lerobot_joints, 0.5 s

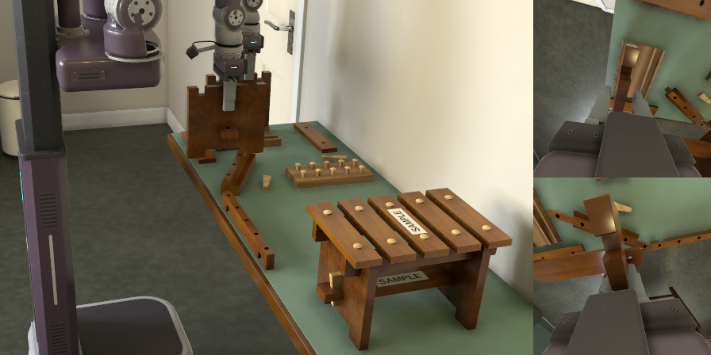R joints -9 18 29 130 0 3 9, 297 -153 229, 0 0 -100, 0 -100 0, 22. L joints 0 48 6 104 -1 23 2, 462 193 193, -1 0 -100, 3 -100 0, 40. Torso joints 843. Base. Camera -231 -1827 842, 33 85 -42, 94 -34 5
{"right_j1.pos": -8.7, "right_j2.pos": 17.5, "right_j3.pos": 29.1, "right_j4.pos": 130.2, "right_j5.pos": 0.3, "right_j6.pos": 3.1, "right_j7.pos": 8.7, "right_grip.pos": 24, "left_j1.pos": 0.4, "left_j2.pos": 48.4, "left_j3.pos": 5.9, "left_j4.pos": 103.6, "left_j5.pos": -0.7, "left_j6.pos": 22.5, "left_j7.pos": 1.9, "left_grip.pos": 43, "t1.pos": 842.7, "forward.pos": 0.0, "left.pos": 0.0, "turn_left.pos": 0.0}

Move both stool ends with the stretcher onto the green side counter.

{"right_j1.pos": -8.7, "right_j2.pos": 17.0, "right_j3.pos": 29.2, "right_j4.pos": 130.2, "right_j5.pos": 2.8, "right_j6.pos": 3.5, "right_j7.pos": 6.1, "right_grip.pos": 0, "left_j1.pos": 0.4, "left_j2.pos": 51.5, "left_j3.pos": 7.2, "left_j4.pos": 101.9, "left_j5.pos": -0.8, "left_j6.pos": 19.6, "left_j7.pos": 2.0, "left_grip.pos": 43, "t1.pos": 842.8, "forward.pos": 0.0, "left.pos": 0.0, "turn_left.pos": 0.0}
